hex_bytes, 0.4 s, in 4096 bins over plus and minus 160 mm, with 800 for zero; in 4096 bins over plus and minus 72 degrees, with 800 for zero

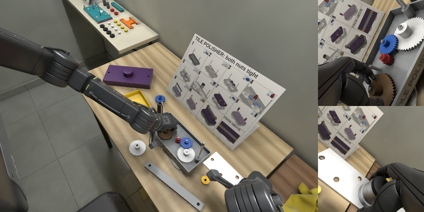R 220 528 138, -2 100 2, 80 1 60, 50, tips 12 9 105, 19 71 105, 5 71 105, -8 36 47, -18 35 42. L 30 675 407, -10 97 24, -93 0 -38, 36, tips 12 -15 104, 20 -63 105, 6 -64 106, -8 -34 55, -18 -33 50. Base. Camera 724, 0 79 62, 100 0 0

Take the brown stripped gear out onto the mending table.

8008008008008008008FA800800800800800800800800800800800800800800800800800800800800800AA18007C180080084080080084D7F4800800800800800800800800800
